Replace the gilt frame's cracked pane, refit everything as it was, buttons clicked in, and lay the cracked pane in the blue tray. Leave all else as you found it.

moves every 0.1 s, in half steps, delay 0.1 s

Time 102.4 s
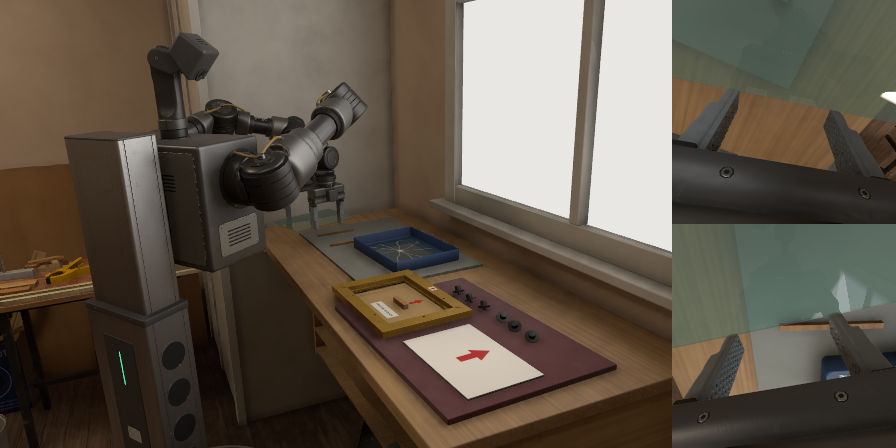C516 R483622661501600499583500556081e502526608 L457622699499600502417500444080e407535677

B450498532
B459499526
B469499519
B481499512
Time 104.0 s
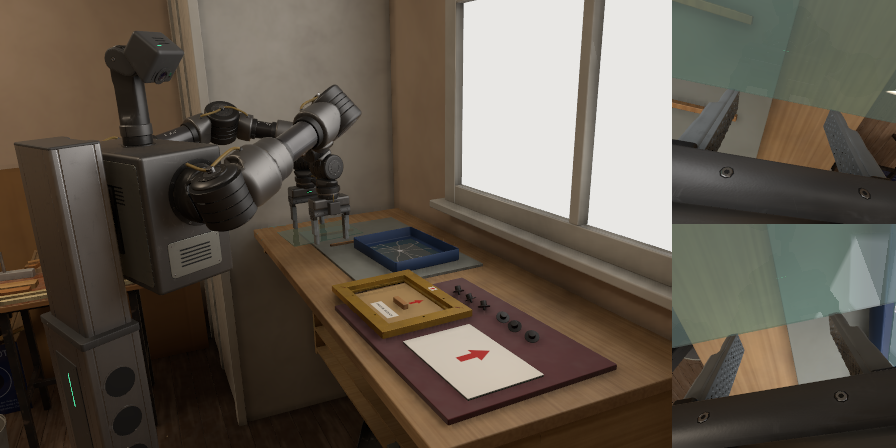C516 R489622625501600499591500541081e496526568 L471622666499600502409500459080e413536651

B500500423
B500500421
B500500419
B500500419
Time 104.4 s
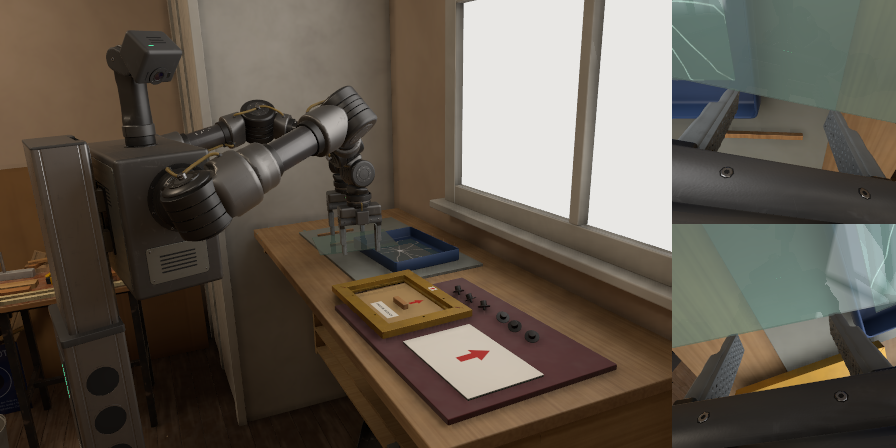C516 R511623593500600498599500515081e503526541 L505622638500600502401500485080e441536640

B500500420
B500500422
B500500423
B500500428
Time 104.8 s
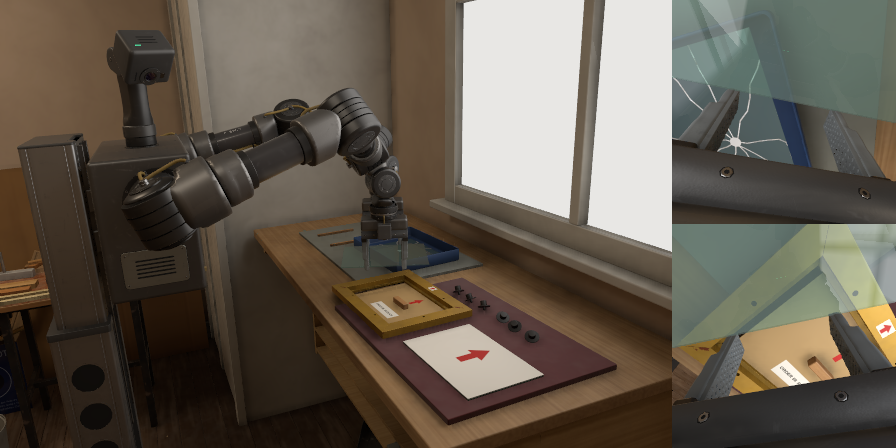C516 R523623564500600498600500493081e503526511 L526622609500600502400500507080e468536623

B500500433
B500500437
R500496513 B500500443
B500500450
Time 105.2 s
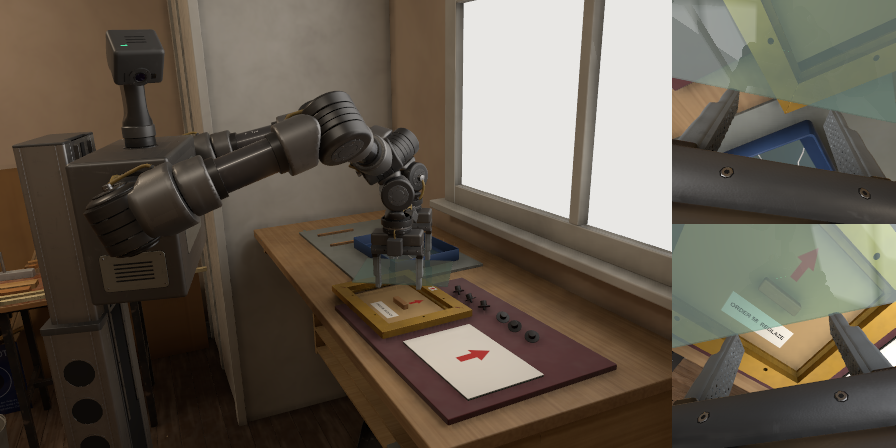C516 R528622534500600499596500473081e497526487 L540622578501600502404500527080e486536603

B500500458
R502496513 L495498492 B500500466
B500500474
R503496514 L495498492495500502500 B500500482
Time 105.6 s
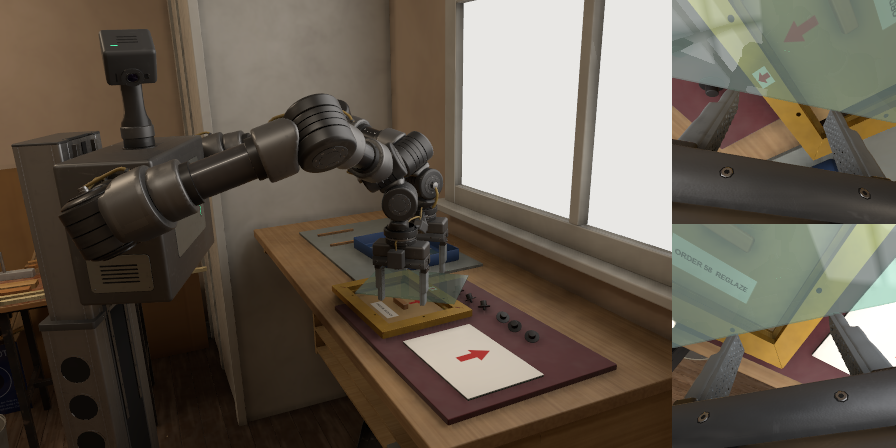C516 R527622514500600499591500459081e491526472 L545622555501600502409500541080e495535589

R503496514 L496500494 B500500491
R503496514 B505500498
B517500501
L497500490 B532500501
